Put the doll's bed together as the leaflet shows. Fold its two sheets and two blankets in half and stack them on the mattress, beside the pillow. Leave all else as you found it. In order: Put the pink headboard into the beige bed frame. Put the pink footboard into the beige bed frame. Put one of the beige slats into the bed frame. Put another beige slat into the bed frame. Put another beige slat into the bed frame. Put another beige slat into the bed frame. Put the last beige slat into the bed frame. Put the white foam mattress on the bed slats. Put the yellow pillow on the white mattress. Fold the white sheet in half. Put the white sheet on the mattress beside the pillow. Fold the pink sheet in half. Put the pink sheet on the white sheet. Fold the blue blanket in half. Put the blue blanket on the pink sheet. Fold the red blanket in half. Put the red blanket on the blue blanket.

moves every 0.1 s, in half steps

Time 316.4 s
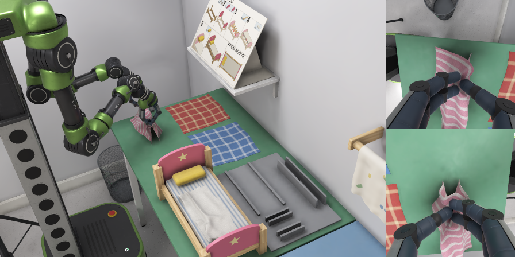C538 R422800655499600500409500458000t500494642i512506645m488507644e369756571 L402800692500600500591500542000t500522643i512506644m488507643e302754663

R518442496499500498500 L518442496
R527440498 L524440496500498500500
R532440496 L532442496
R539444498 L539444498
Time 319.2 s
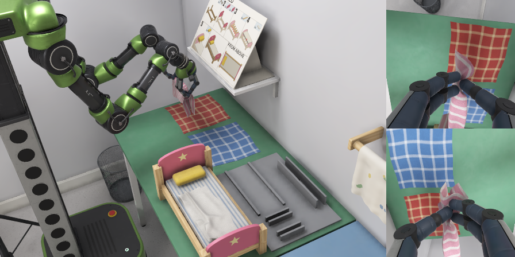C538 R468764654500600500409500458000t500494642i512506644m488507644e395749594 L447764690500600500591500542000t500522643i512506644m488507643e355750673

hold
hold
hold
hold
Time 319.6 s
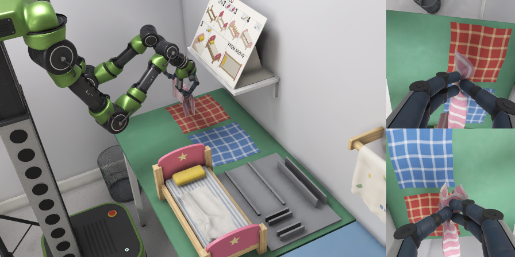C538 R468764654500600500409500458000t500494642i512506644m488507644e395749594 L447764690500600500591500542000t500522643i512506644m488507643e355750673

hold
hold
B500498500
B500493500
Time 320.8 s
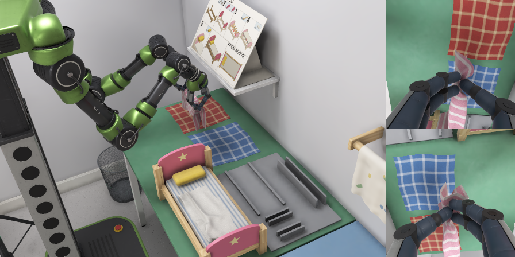C538 R481764625500600500409500458000t500494642i512506644m488507644e407749568 L460764662501600500591499542000t500522643i512506644m488507643e367750647

B500440500
B500437499
B500434499
B500432499
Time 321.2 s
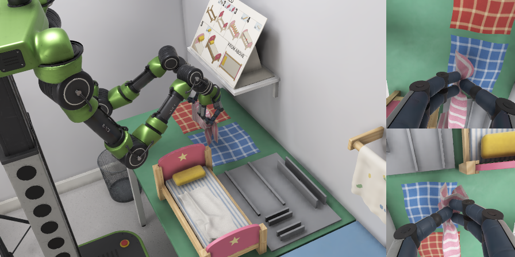C538 R493764599500600500409500458000t500494642i512506644m488507644e419749543 L472764636501600500591499542000t500522643i512506644m488507643e379750621

B500431500
B501430500
B501430500
B500431499
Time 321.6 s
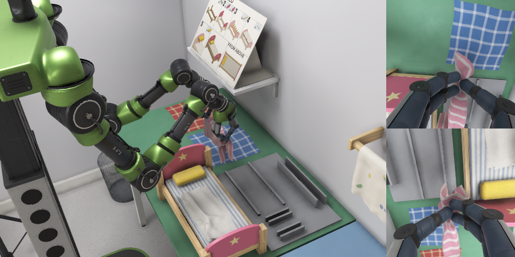C538 R506764571500600500409500458000t500494642i512506645m488507644e432749515 L485764607501600501591499542000t500522643i512506644m488507643e392750594

B500433499
B500435499
B500437500
B500441500
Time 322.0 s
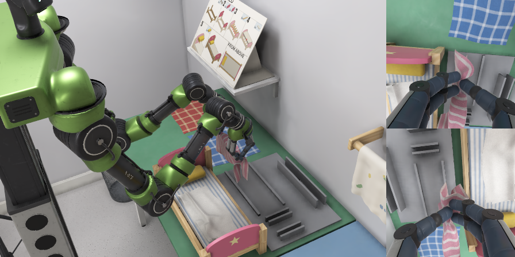C538 R517764544500600500409500459000t500494642i512506644m488507644e443749488 L497764581501600501591499542000t500522643i512506644m488507643e404750567

B501445500
B501450499
B500455499
B500461500
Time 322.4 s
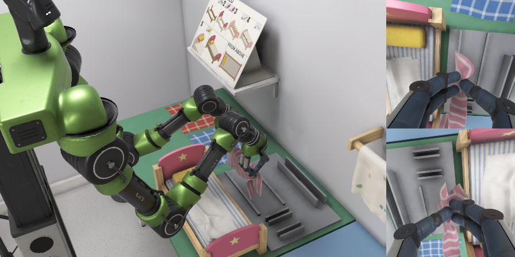C538 R527764525500600500409500459000t500494642i512506644m488507644e453749468 L506764561500600501591499542000t500522643i512506644m488507643e413750547

B500467500
B500474500
B500481500
B500487500
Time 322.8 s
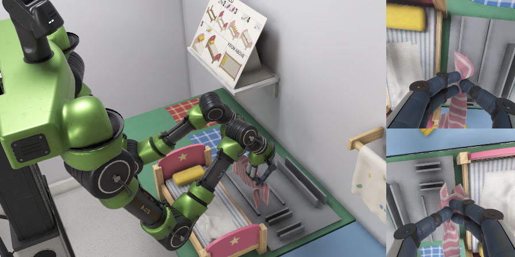C538 R531764515500600500409500459000t500494642i512506644m488507644e458749457 L510764552501600501591499542000t500522643i512506644m488507643e418750536

hold
hold
hold
hold
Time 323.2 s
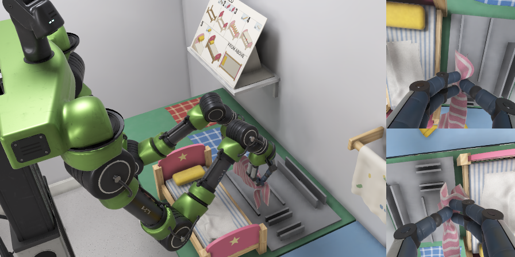C538 R531764515500600500409500459000t500494642i512506644m488507644e458749455 L510764552501600500591499542000t500522643i512506644m488507643e419750535

hold
hold
hold
hold
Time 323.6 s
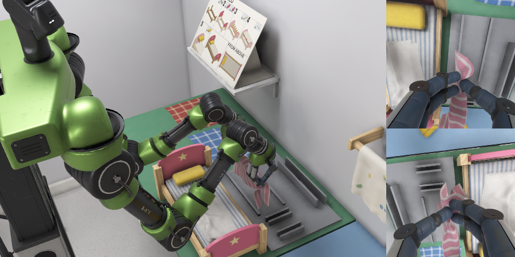C538 R531764515500600500409500459000t500494642i512506644m488507644e458749456 L510764552501600501591499542000t500522643i512506644m488507643e419750535

hold
R494500500 L494502500
R491504497 L491504497
R483510493501500497500 L483510493
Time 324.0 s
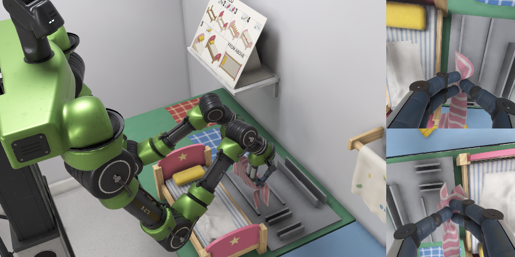C538 R530765515500600500409500459000t500494642i512506644m488507644e458749455 L510765552501600500591499542000t500522643i512506644m488507643e418751535

R476516491 L477516489501500497500
R468522487 L468522485
R464524487503498497500 L463524485501500496500
R461526485503498495500 L461528483503500495500
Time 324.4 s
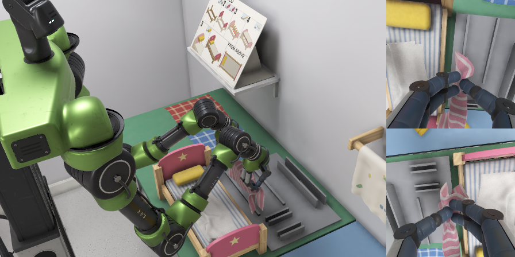C538 R525769513502600501409502458000t500494642i512506644m488507644e453751452 L505769549502600501591497542000t500522643i512506644m488507643e412753533

R459528484503498495500 L461528483503500495500
R459526484504500492500 L460526482504500492500
R458524482504500492500 L458526482504500492500
R458522480505500490500 L456524481505500490500
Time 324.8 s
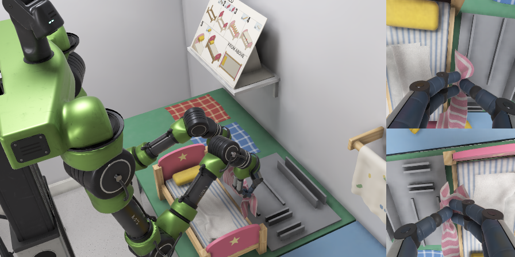C538 R519773510506600503409507458000t500494642i512506644m488507644e445754445 L498773547506600503591493542000t500522643i512506644m488507643e402755532

R456520481504500488500 L456522481505500490500
R455518479506500487500 L456518481504500488500
R453514480506500487500 L455516479506500487500
R455512477506500485500 L455514477506500485500
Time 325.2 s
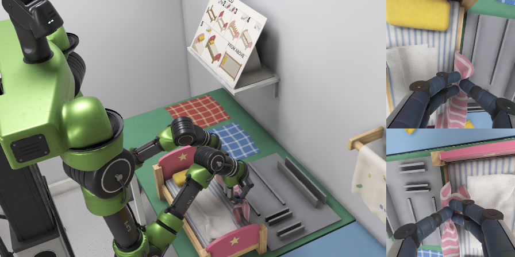C538 R511776507513599506410515459000t500494642i512506644m488507644e437756437 L491776544513599506590485541000t500522643i512506644m488507643e389756531

R455512477508500485500 L453514478508500485500
R455514477508500485500 L455516477508500485500
R455516477508500485500 L455518479507500483500
R453518480509500482500 L455520479507500483500
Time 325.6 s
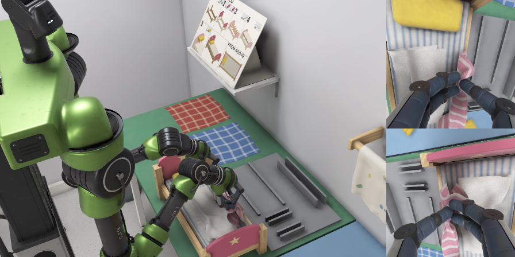C538 R504779504522597510412525459000t500494642i512506644m488507644e428756427 L484779540523597510588475541000t500522643i512506644m488507643e375756531

R455520479509500482500 L455522479509500482500
R458520480508500480500 L458524480509500482500
R458522480508500480500 L460526480510500480500
R460524482510500480500 L462528481510500480500
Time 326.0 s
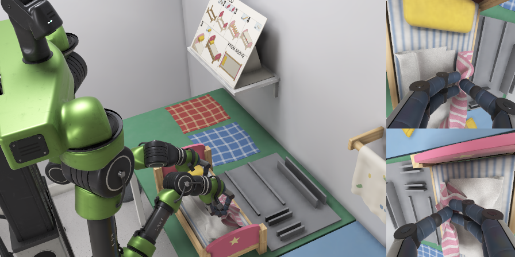C538 R497782501533593515415536461000t500494642i512506644m488507644e421755415 L477783537533593516585464539000t500522643i512506644m488507643e362753534

R462528481510500480500 L463530483510500478500
R463528483510500480500m500488494 L463530483510500478500
R465530482510500480500 L465532484510500478500
R465530482510500480500 L465532484510500480500
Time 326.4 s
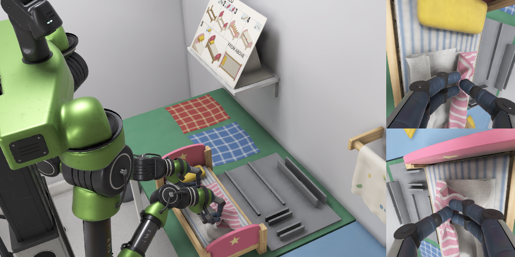C538 R492787498544588520420548464000t500494642i512506644m488507644e418752403 L471788535544587521579451537000t500522643i512506644m488507643e351750540

R465532484510498478500 L467532483510502480500
R465532484510498478500 L467534483510502480500
R465532484510500478500 L467534483510500478500
R470528485510500480500 L470532485508500480500
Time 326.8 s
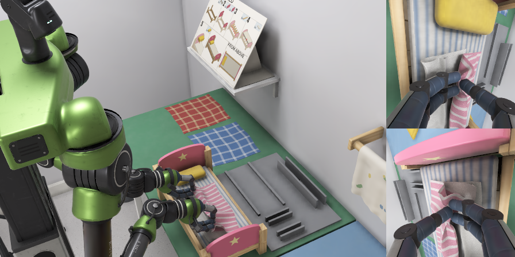C538 R486792495555580525427560466000t500494642i512506644m488507644e420749394 L466794532554580526573440534000t500522643i512506644m488507643e347746549

R473524488509500482500 L475526487508500480500
R480518492508498487500 L482520491506500485500
R487514494 L487514494505500490500
R492506496503500495500
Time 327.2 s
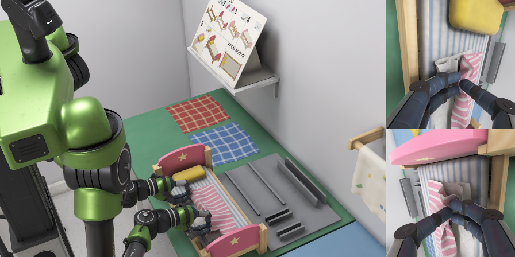C538 R483795494560575528432566468000t500494642i512506644m488507644e424747390 L463797531560575528568433531000t500522643i512506644m488507643e348745555

hold
hold
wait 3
R500500500
R501502502 L500500500
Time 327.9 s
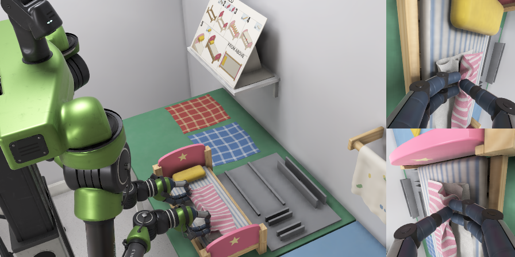C538 R483795494561574528433567469000t500494642i512506644m488507644e424747389 L463797531561574529567433531000t500522643i512506644m488507643e348745556

hold
hold
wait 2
R496500499502500499500 L496500499499500498500
R493500498501500497500 L493500498501500496500
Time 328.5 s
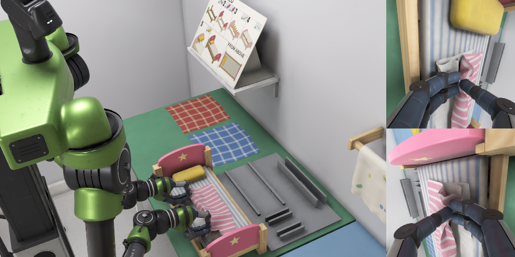C538 R483795494561574528433567469000t500494642i512506644m488507644e424747390 L463797531561574528567433531000t500522643i512506644m488507643e348745556

R490500495502500493500 L488502496502502493500
R490500495503500491500 L485502494504502492500
R490500495504500492500 L485502494504502492500
R491500497504500492500 L488500496504500492500
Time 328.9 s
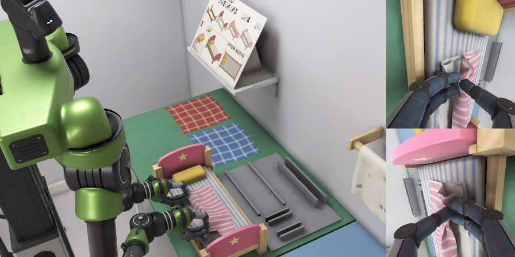C538 R481795493564571529436570470000t500494642i512506644m488507644e427747389 L461798530564571529565430530000t500522643i512506644m488507643e349744559

hold
hold
hold
hold
R500498500t500514493 L503496501
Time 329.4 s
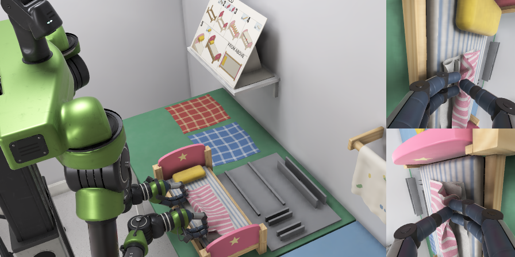C538 R481795493565569530437572471000t500494642i512506644m488507644e428747388 L460798530565570530563428529000t500522643i512506644m488507643e350744560

R502494499t500508496i500493497m500493497 L504494501t500487496i500503497m500502497
R503492501t500495501i500505500m500505500 L505490503t500494500i500487502m500486502
R504492501t500484504i500514502m500513502 L508488504t500501502i500476502m500474503
R505492503t500482504i500516502m500515502 L508486506t500505503i500479502m500476503
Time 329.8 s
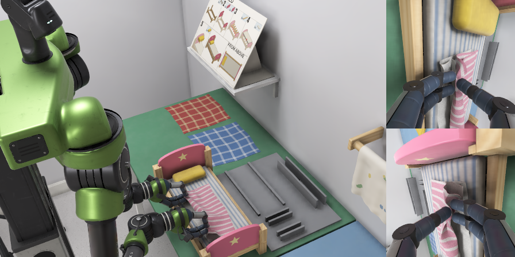C538 R481794493565569530437572471005t500489643i512511645m488511645e427747388 L461797530565570530563428529006t500518643i512495645m488495645e349744559

R505490503i500512502m500511502 L510484505t500505502i500482502m500482502
R505490503t500495501i500505501m500505501 L510484505m500492501
R505490503t500499500 L509484503
R504492501 L509486503i500499500
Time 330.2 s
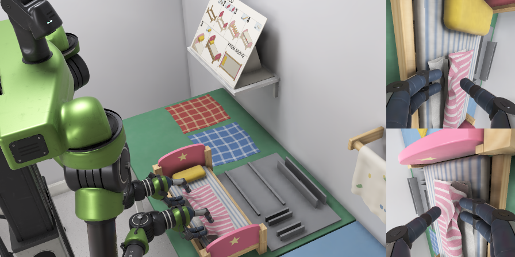C538 R482793494565570530437572471028t500477646i512522647m488522647e426747388 L463794531565570530563428529027t500523645i512478647m488479647e348744558

R503492501 L508488504
R503494501 L505492503
hold
hold
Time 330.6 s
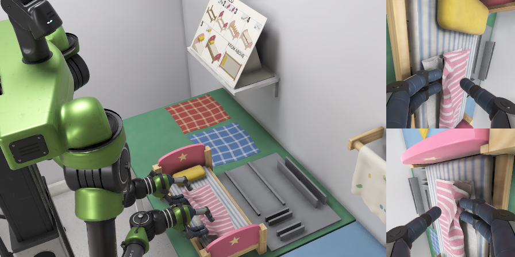C538 R483792494565570530437572471028t500477645i512522647m488522647e426747389 L464793531565570530563428529027t500523645i512478647m488479647e347745556

hold
R500498500499500504500t500496500i500504500m500504500 L500498500499500503500t500504500i500496500m500496500
R497500499497500509500t500488500i500512500m500512500 L500498500496500508500t500513500i500488500m500487500
R497500499494500515500t500488500i500512500m500512500 L502498499494500515500i500488500m500487500
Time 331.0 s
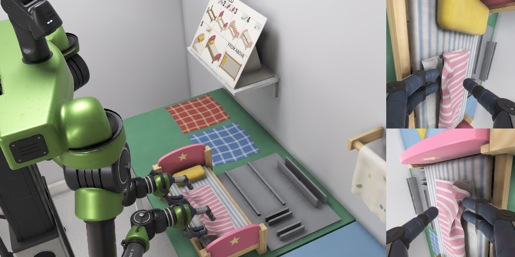C538 R483792494563572529435570470042t500470646i512529647m488529647e425747389 L464792532564572529565430530042t500531646i512471647m488471647e347745556

R497500499491498518500m500509500 L502498499492500520500i500491500
R497500499490498520500 L503498501490500522500
R497500499489500523500 L503498501489500523500
R498498501489500525500t500499500 L503498501489500523500
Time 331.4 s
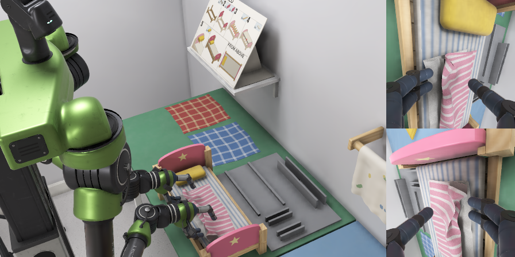C538 R482792494554580525427559466053t500465645i512534647m488535647e423747390 L464793532554580525573441534053t500536645i512465647m488465647e346745552

R500498500489500525500 L502498499489500523500
R500498500489500523500 L502498499489500523500
R500500500489500523500 L502498499489500523500
R500500500489500523500 L502498499489500523500
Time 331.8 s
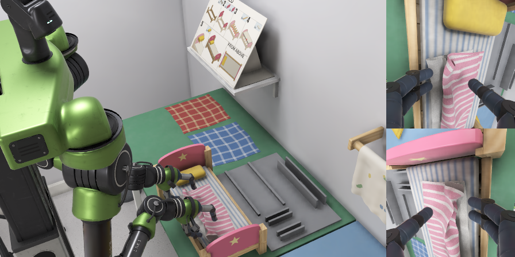C538 R482793494542589520420547463053t500464645i512534647m488535647e420748393 L464793532542588520580453537053t500536645i512465647m488465647e347747547

R501500502489500523500 L501500502489500523500
R502500499490500522500 L501500502490500522500
R502500499492500520500 L501500502492500520500
R500500500494500515500 L500500500494500515500
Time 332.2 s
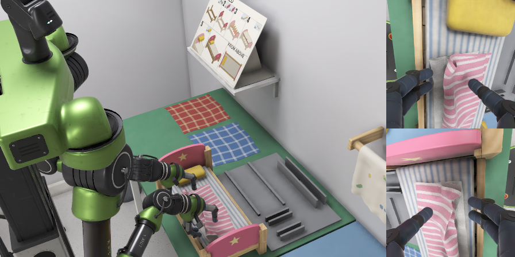C538 R482793494531594515415534461053t500464645i512534647m488535647e418750398 L464793532531594515585465539053t500536645i512465647m488465647e349748542

R500500500495500510500 L500500500495500510500
hold
hold
hold
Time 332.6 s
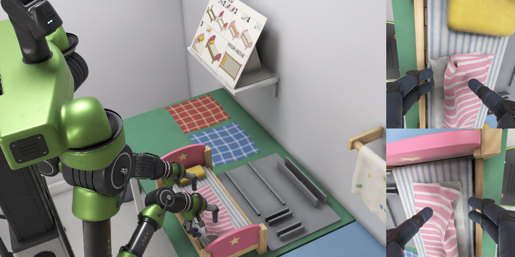C538 R482793494528595513414531460053t500464645i512534647m488535647e418751400 L464793532528595513586469540053t500536645i512465647m488465647e350749540

hold
R497502499499500503500 L497502499499500503500
R496504499 L496504499
R491508499497500505500 L492508501497500505500
R489510497496500508500 L488510502496500508500
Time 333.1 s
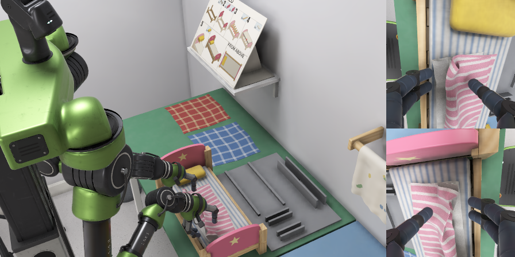C538 R481794494526596512413529460053t500464645i512534647m488535647e418751400 L464794532526596512587471540053t500536645i512465647m488465647e350749540

R486510496495500510500 L484510501495500510500
R484510495495500510500 L482510497495500510500
R481510494495500510500 L480508496495500510500
R479508492495500510500 L479508492495500510500
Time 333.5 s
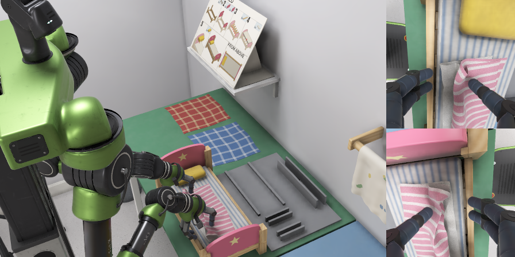C538 R478796493520597509412522459053t500464645i512534647m488535647e418751401 L461796531521597509588477541053t500536645i512465647m488465647e350749539

R478506490495500510500 L476506491497500509500
R477506489496500508500 L475506489497500509500
R475504487496500508500 L475504489496500508500
R475504487 L475504489496500508500
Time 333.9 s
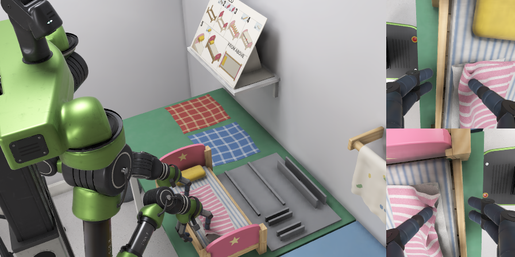C538 R474797491516599507411517459053t500464645i512534647m488535647e419751400 L456797530515599507589483541053t500536645i512465647m488465647e349749540

R475502489497500505500 L477504489
R478502490497500505500 L479504488497500505500
R483502493 L482502491
R488502496 L487502494
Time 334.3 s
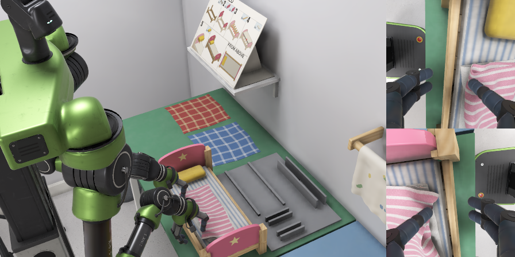C538 R471797489513599506410514459053t500464645i512534647m488535647e419750398 L453797528513599506590486542053t500536645i512465647m488465647e348748542

hold
hold
R499500498
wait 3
R500494500501500502500t500497500i500504500m500503500 L500492500t500503500i500497500m500497500
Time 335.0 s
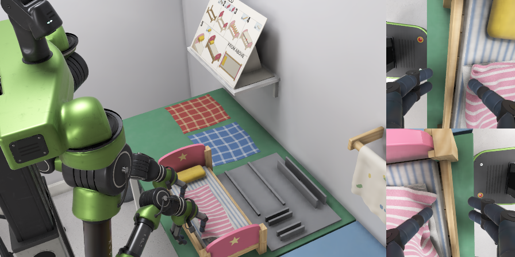C538 R470797489513599506410514458053t500464645i512534647m488535647e419750397 L452797528513599506590486542053t500536645i512465647m488465647e347748542

R502486499499500503500 L500484500499500503500
R506470500497500505500 L504470501497500505500t500503500
R511456501497500505500 L511456503498500507500
R525446505496500508500 L525446506496500508500
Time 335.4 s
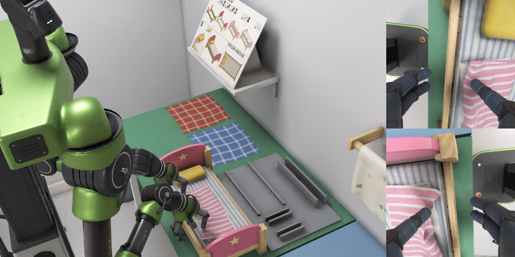C538 R472792489510599505410511458059t500461645i512538647m488537647e419751399 L453792528510599505590489542059t500539645i512463647m488462647e349749541

R539444510497500509500 L540442512496500508500
R554448518495500510500 L554446518495500510500
R566454522495500510500 L564454523495500510500
R575462528495500510500 L575464528495500510500
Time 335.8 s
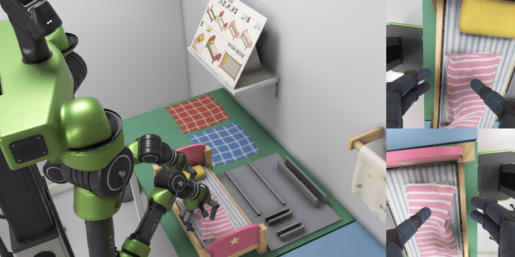C538 R481784492504600502409505458059t500461645i512538647m488537647e420754411 L463784531505600502591495542059t500539645i512462647m488462647e360753535

R579470529495500510500 L577472529497500509500
R569478526 L570478527497500509500
R555484520497500505500 L554484522
R533490510 L532490513
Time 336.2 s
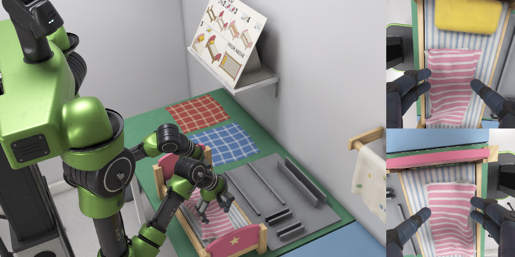C538 R492781496499600500409500458059t500461645i512538647m488537647e426756424 L474780535500600500591500542059t500539645i512463647m488462647e377756531

hold
L502496499500500500500
hold
hold
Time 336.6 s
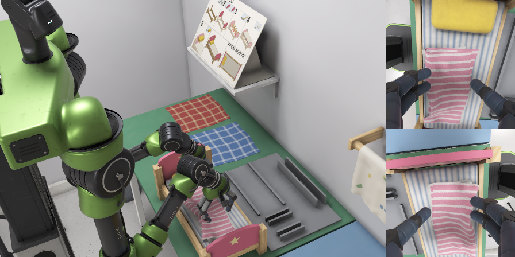C538 R493780496499600500409499458059t500461645i512538647m488537647e428756426 L475780535499600500591501542059t500539645i512462647m488462647e379756531

hold
R513502508 L515500508
R530502515 L530502515
R556504528 L555504526
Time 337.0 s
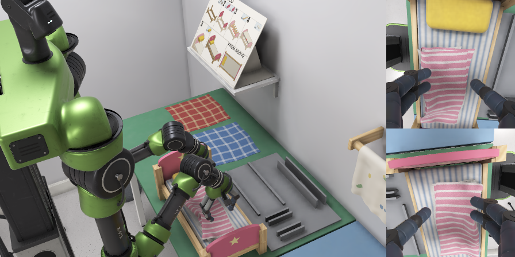C538 R496780498499600500409499458059t500461645i512538647m488537647e429756428 L478780537499600500591501542059t500539645i512462647m488462647e381756531

R573504537 L573506535
R586506543 L587506541
R590506544 L590506544
R590510544 L590508544
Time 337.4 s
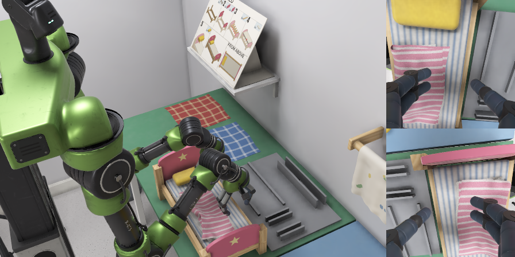C538 R511782505499600500409499458059t500461645i512538647m488537647e438756438 L493782544499600500591501542059t500539645i512462647m488462647e395756531

R590512542499498498500 L588512543
R589516540 L588516543
R587522541 L588522543
R587526541 L588526543
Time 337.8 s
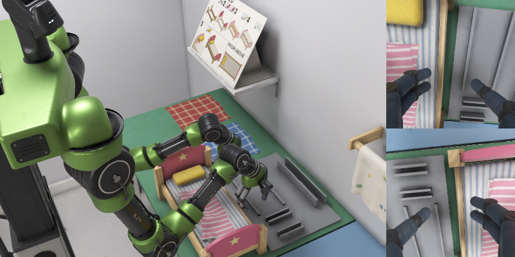C538 R526785512499600499410499457059t500461645i512538647m488537647e448753447 L508785551499600499591501542059t500539645i512462647m488462647e409754533

R585530541 L585530541
R578530538 L578530538
R568526532 L568526532
R551520525 L550520524
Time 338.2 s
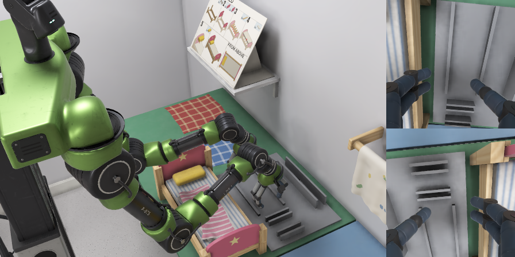C538 R539790518499600499410499457059t500461645i512538647m488537647e458749454 L521790557499600500591501542059t500539645i512462647m488462647e420750536

R535512516 L535512516
R517506507 L518506509
hold
hold
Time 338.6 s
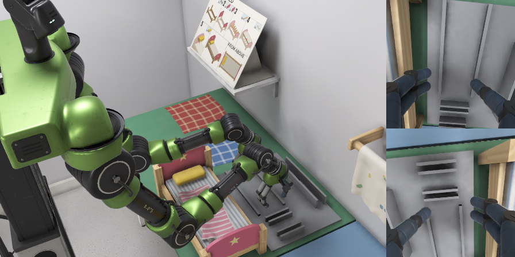C538 R543792520500600500410499457059t500461645i512538647m488537647e462747457 L525792559499600500591501542059t500539645i512462647m488462647e424748537

hold
hold
B500505500
B500513500
